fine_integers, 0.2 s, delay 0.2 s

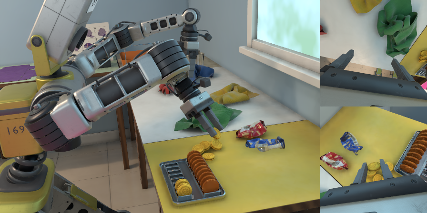R 492 -41 75, 44 -48 -75, -70 -71 4, 36. L 490 309 180, -14 0 -99, 4 -100 0, 110. Base. Camera 194 -941 514, 13 93 -35, 98 -17 -7
49158,-4091,7525,24938,-10028,9066,3621,49021,30905,18044,31312,606,-2208,11000,0,0,0

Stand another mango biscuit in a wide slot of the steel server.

45945,-7379,9100,27671,-2235,7747,3335,49022,30897,18052,31319,609,-2203,11000,-2,-2,-1
